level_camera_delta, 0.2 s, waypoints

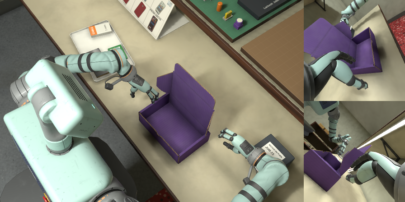R 248 1188 573, -48 70 54, -46 -72 52, 22, tips 13 22 104, 18 57 106, 4 56 106. L -33 1202 753, 3 100 -1, -95 3 30, 69, tips 13 0 105, 18 -80 106, 4 -83 105. Base. Camera 1312, 0 85 52, 100 0 0

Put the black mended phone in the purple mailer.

R500500500500500500501t500501500i500500500m500500500 L459506545500483501505t500504500i500498500m500500500 B500500500
